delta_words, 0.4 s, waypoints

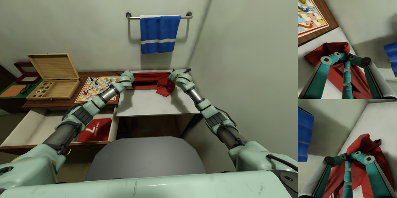R 191 485 666, -5 43 90, 2 90 -43, 3, tips 0 -4 146, 10 8 146, -9 8 145. L -156 485 650, -5 43 90, -2 -90 43, 4, tips 0 6 147, 9 -6 146, -10 -7 147. Base. Head -3 50. Camera 805, 0 77 64, 100 0 0

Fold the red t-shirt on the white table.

R right 1 down 19 near 17 tipaway 1 open 42t500534473i463476462m535477465 L down 18 near 16 tipaway 0 open 44t500465472i461523462m539524461 B500500500
